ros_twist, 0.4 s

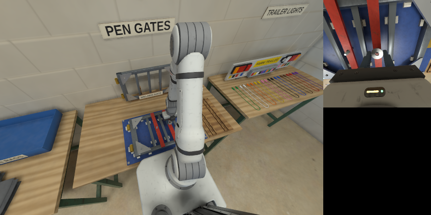R 385 -68 77, 0 0 -100, 0 -100 0, 35. Base. Camera -4 126 776, 60 -20 -78, -31 -95 0

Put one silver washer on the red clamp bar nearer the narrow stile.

twist: {linear: {x: 0.000, y: 0.000, z: -0.030}, angular: {x: 0.00, y: 0.00, z: 0.00}}
gripper: {position: 0.000}
cmd_vel: {linear: {x: 0.000, y: 0.000}, angular: {z: 0.000}}
